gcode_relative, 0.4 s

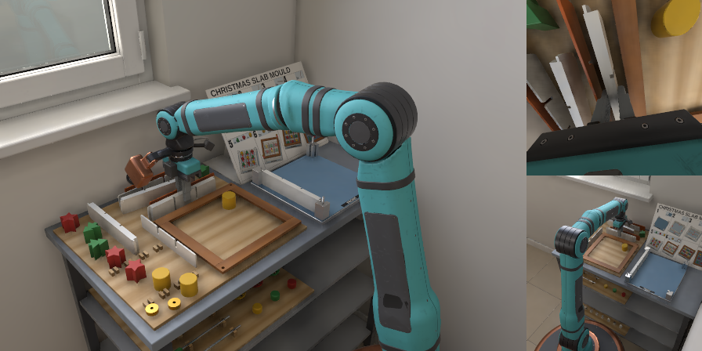R 726 -189 43, 0 0 -100, -92 38 0, 15. Camera 114 743 753, 32 -80 -51, -93 -38 1

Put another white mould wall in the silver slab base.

G91 G1 X-14.5 Y-15.6 Z38.7 A0.1 B0.2 C-3.0 S7.5
